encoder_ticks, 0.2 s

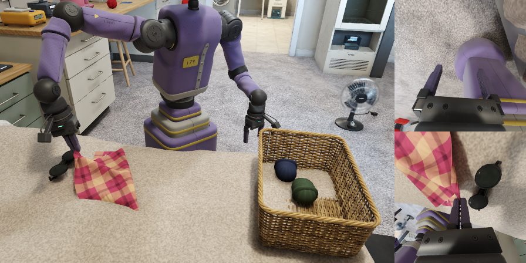R joints 38 116 -79 91 143 -44 -21, 187 -472 662, 11 18 -98, -48 -85 -22, 2. L joints -3 29 -14 115 22 -90 23, 251 194 504, 0 0 -100, 0 -100 0, 68. Torso joints 139. Camera 978 -605 1148, -70 50 -51, 57 82 2
2477,3363,1146,3084,3672,1542,1807,2,2014,2378,1894,3360,2303,1025,2311,68,139

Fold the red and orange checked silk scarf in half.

2494,3447,1115,3215,3686,1577,1811,0,2015,2378,1893,3359,2303,1025,2311,68,139
